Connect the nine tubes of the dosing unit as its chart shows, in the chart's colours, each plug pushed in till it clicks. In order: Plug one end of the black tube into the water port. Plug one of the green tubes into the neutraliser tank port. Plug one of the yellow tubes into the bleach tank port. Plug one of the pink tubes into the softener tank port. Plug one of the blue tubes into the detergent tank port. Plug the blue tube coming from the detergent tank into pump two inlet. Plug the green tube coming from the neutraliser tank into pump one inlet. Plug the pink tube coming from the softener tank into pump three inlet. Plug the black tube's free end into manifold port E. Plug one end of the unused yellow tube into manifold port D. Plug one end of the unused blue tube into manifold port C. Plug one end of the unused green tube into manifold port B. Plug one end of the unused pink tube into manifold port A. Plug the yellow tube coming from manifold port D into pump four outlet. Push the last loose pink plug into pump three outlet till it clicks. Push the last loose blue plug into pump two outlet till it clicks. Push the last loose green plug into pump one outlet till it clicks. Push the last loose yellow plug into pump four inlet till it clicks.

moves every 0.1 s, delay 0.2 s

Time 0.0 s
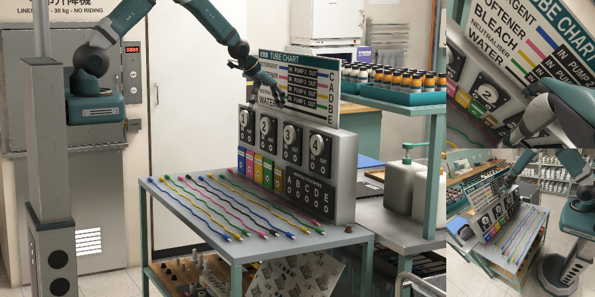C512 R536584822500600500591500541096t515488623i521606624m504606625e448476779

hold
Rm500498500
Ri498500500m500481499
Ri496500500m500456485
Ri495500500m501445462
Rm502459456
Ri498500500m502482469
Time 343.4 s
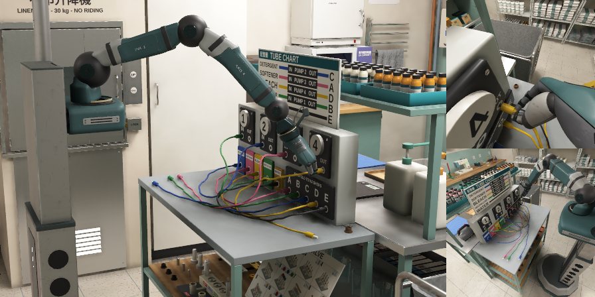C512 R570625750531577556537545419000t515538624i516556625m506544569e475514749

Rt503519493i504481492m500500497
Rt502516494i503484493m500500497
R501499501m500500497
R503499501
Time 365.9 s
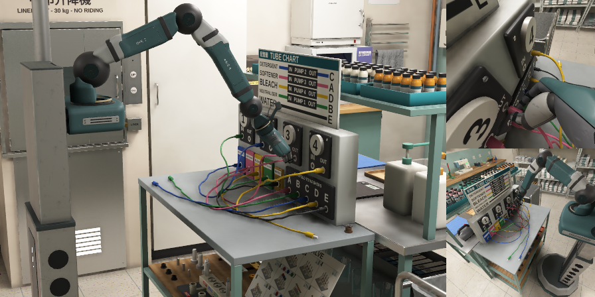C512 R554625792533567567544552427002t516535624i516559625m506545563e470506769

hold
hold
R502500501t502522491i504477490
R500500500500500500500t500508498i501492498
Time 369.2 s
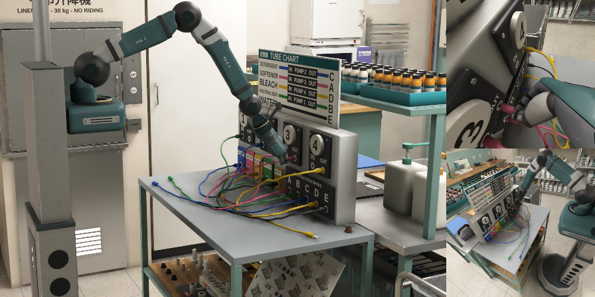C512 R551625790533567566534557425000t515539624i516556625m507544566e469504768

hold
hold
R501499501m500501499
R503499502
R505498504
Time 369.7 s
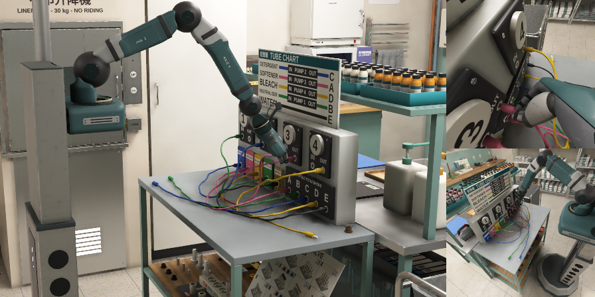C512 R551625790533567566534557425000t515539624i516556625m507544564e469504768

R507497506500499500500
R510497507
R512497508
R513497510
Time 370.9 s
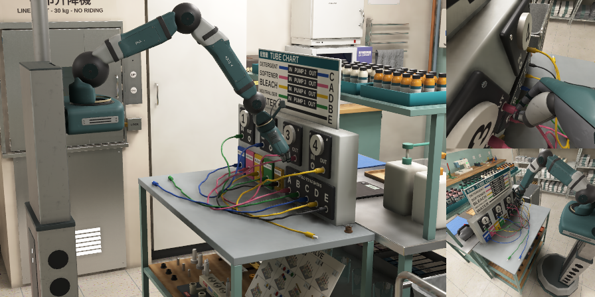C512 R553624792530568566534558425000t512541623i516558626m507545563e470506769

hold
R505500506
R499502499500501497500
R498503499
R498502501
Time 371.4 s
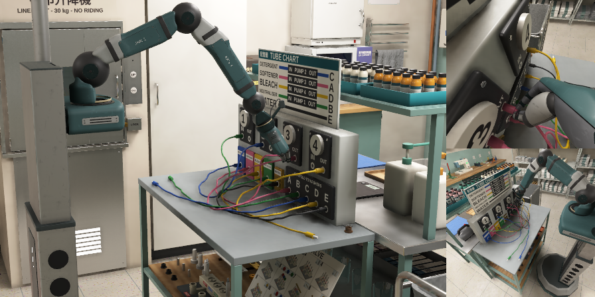C512 R553625791532568566534557425000t513541624i516557626m507545563e470505769

R499501501
R500501501500500500500
Rt506533483i507465481
Rt505523489i505474487m500500502
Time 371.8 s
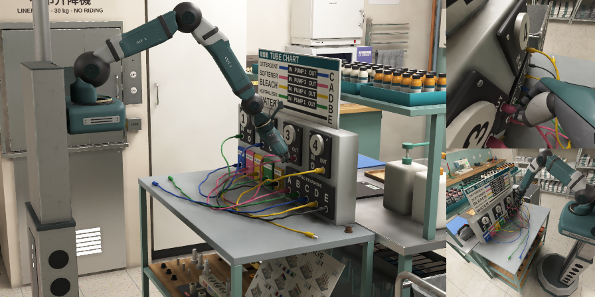C512 R553625791532567566534557425000t514540624i516557626m507545563e470505769

R499500499t502504497i501493496m500499507
R498493495500501500500t501491500i499506499m500499506
R496485490t501490500i499509500m499499508
R490477487500502500500t500489501i499510501
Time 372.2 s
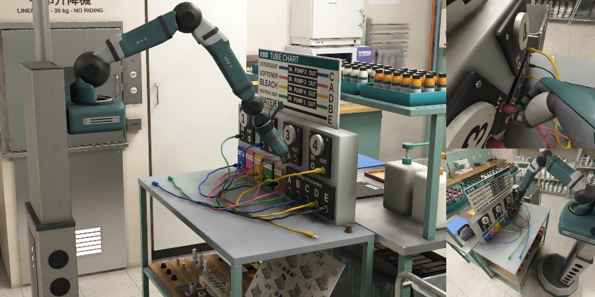C512 R552624790533567566534557425000t515537623i516557624m507544568e469504768

R483475487t500495501i499505501
R471473490499500499500m500500502
R460476496498496498500
R451493511497490496500i500499500
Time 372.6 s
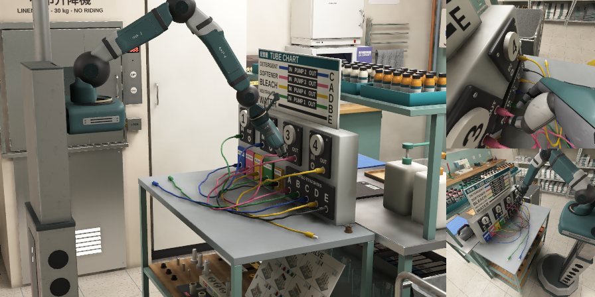C512 R545614785534567565533557424011t515528625i515566625m506543574e463493765

R448512526495484495500
R447518536494479494500
R446514540493477492500
R444510540494476492500
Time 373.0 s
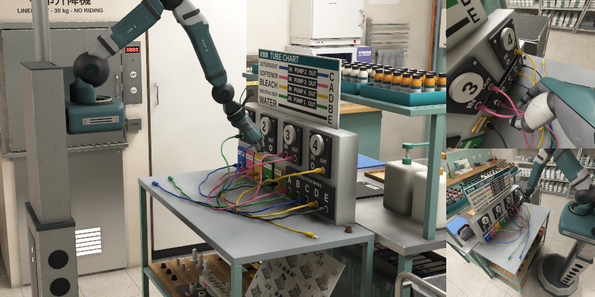C512 R524616793525570567552549430011t515528625i515565625m506543574e456487769

R444509540494475492500
R445510542494474491500
R445512542494474491500
R445515542495474491500
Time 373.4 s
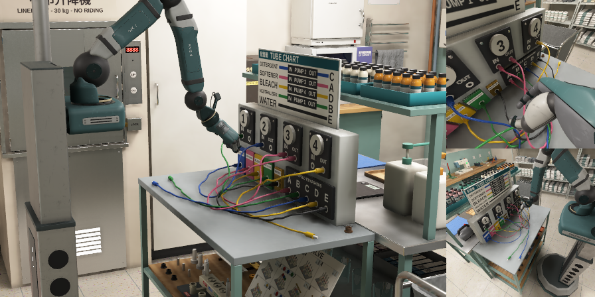C512 R500620808511574567579534450011t515528625i515565625m506543574e453487779

R445517542495473490500
R445518542495472490500
R446519541496472490500
R446524541497473490500
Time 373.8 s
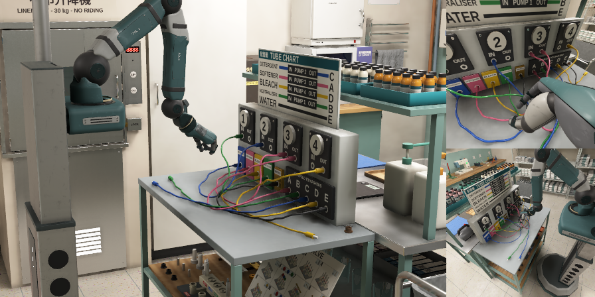C512 R477626824497579562597518482011t515528625i515565625m506543574e452494795

R448529539498474490500
R453531535498477492500
R459531530499481495500
R465531526500485497500
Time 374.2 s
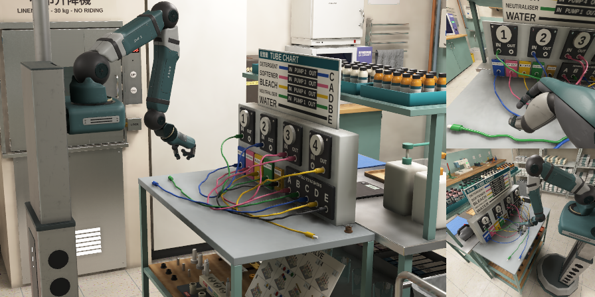C512 R454639839485583554598503521011t515528625i515565625m506543574e446508813

R469531523500488498500
R471529521500489498500
R473527520500490499500
R478520516501492500500
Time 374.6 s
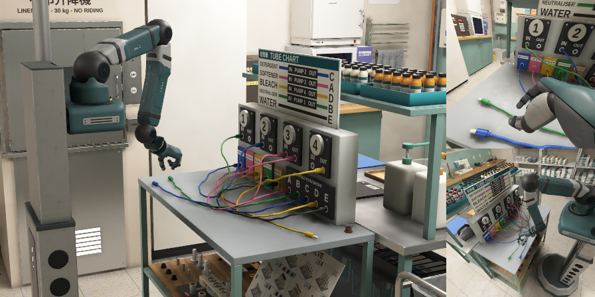C512 R441652848479584551592500539011t515528625i515565625m506543574e439522825

R484513511500495500500
R491506506500497500500
hold
R499500500
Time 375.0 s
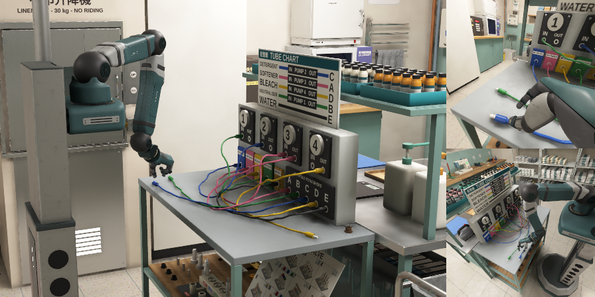C512 R435657852475584549589500545011t515528625i515565625m506543574e434529830

hold
R499501500
R498507504500499500500
R496514507
R495518509500498501500
R494519510500498500500
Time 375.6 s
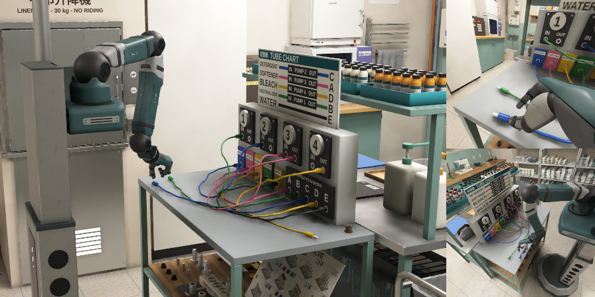C512 R434659853475583549589500546011t515528625i515565625m506543574e433532831

R495515508500498500500
R497510505
R498507504500499500500
R498506504
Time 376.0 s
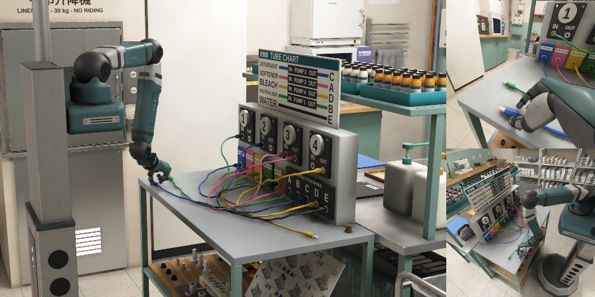C512 R432666857473583548588500548011t515528625i515565625m506543574e431538833

hold
hold
R500505501500500500500
Rt498499500
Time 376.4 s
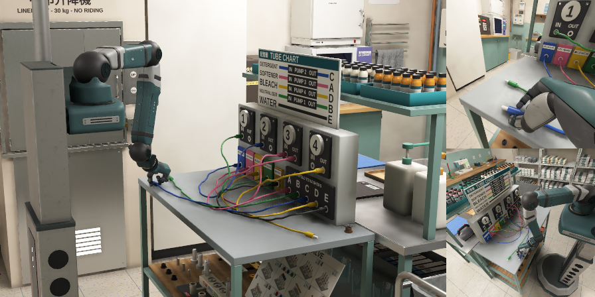C512 R432666858473583549587500549010t517529624i515564625m506543574e430538833

Ri499501500
Rt498504500i500496500
hold
Rt498505500
Rt498506500i500495500
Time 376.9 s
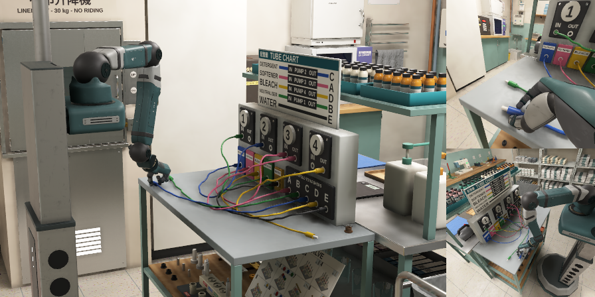C512 R432666858473583549587500549008t517530625i515563625m506543574e430539833

hold
R499505500t498502499
Rt499512496i502490496m500500499
Rt500522491i503480491m500500497
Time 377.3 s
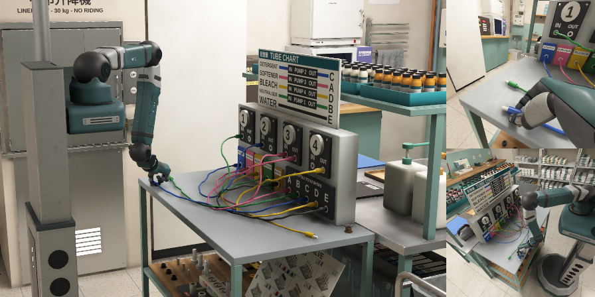C512 R432666858473583549587499549005t517532625i516561626m506543574e430539833

Rt501529487i505473487
R499503499t501528488m500500497
R499502499m500500497
R499501499m500500497
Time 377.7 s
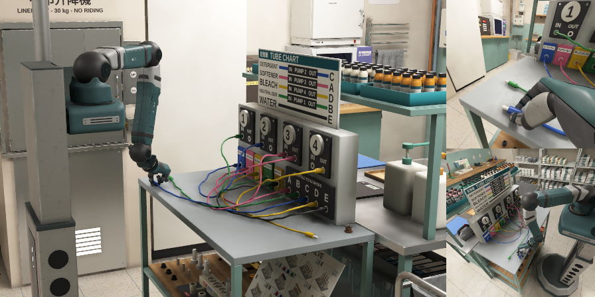C512 R432666858473583549587499549001t517535624i516559625m506543572e430539833

R499500499
R499499500m500500497
R499497500
R500496500t501521492i504480492m500500497
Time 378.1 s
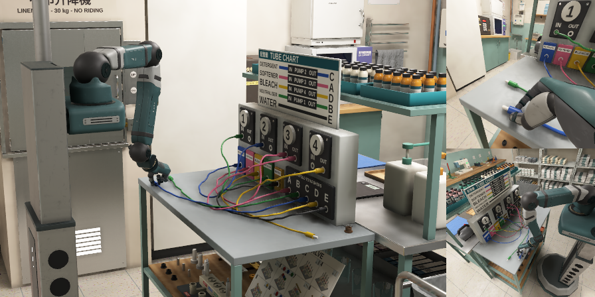C512 R431666858473583549587500549001t517535624i516559625m506544568e430538833

R500495500t500513496i502487496m500500497
Rt500512496i501488496m500500497
Rt501512496m500501497
Rt502513496
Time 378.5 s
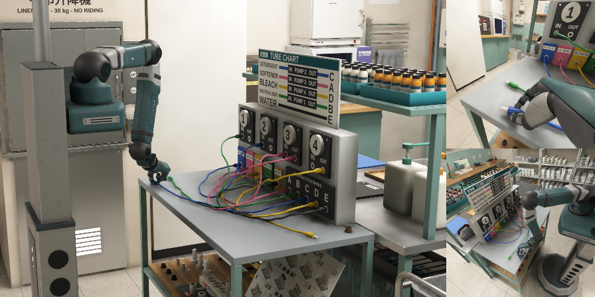C512 R431665858473583549587500549002t516535624i518560625m506544565e430537833

hold
R500498499
R501490498
R502480498
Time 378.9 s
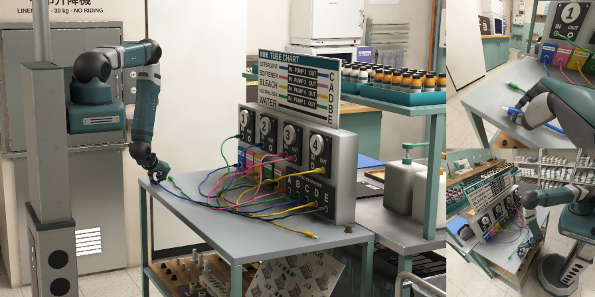C512 R431665858473583549587500549003t516534624i517560625m506545563e430536833

R502468497500501500500
R502460496
R502456496500501500500
R503456495500502500500t503516495i501485495
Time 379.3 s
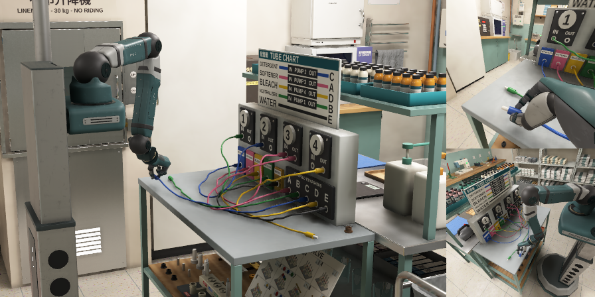C512 R432655857473583549588500548003t516535624i517560625m506545563e430524831

R506456494500504502500t503518493i502482493
R511457492500506504500t504521492i503480492
R519462489500512507500t503519493i503481493
R529468486500518511500t502514495i502485494
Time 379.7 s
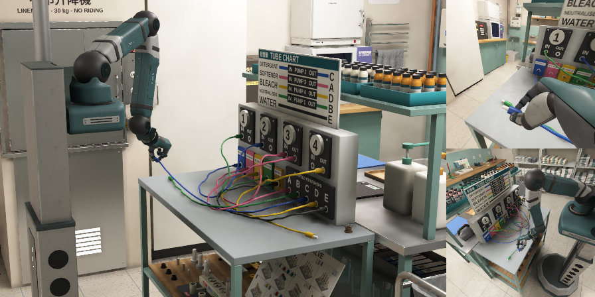C512 R434636855474583550590502544002t517535624i516560625m506545563e429504823

R539477483501524515500t501513496i502486495
R547484481501529517500t501516495i503484494
R551490479502531518500t501519493i503481492
R552492479502532518500t502522491i504479491
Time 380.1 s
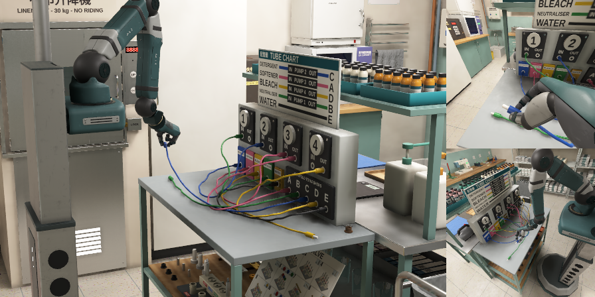C512 R450623848476577559597521512002t518535624i516559625m506545563e434491810

R552493479502533518500t502524489i505476489
R553493478503533518500t502527488i505474488
R554493477503534517500
R554493477503534516500t501526489
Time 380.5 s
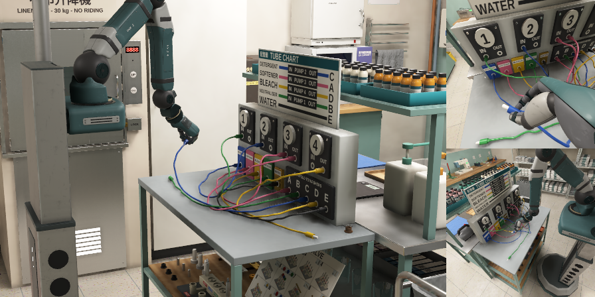C512 R471620841487569571583546470001t519536624i516559625m506545563e439485798

R555493478503533515500
R555494479503531514500
R552498482502525511500
R549503485501519507500
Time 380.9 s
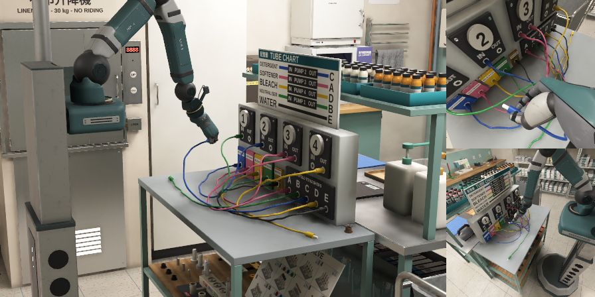C512 R491617834505565576553562443001t518536624i516559625m506545563e445484790

R546507488501513504500
R543510490500509502500
R541512492500506501500
R538512495500504500500
